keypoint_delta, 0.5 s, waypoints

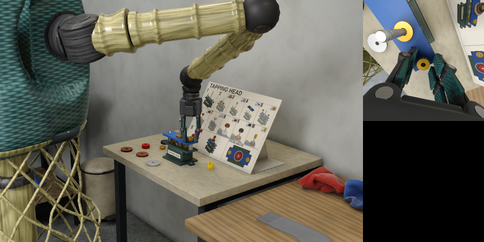R 39 590 1836, 0 100 0, 99 0 -15, 34. Base. Camera 708, 0 28 96, 100 -1 0

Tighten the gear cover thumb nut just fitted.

R500499500534501494467501505 B500500500
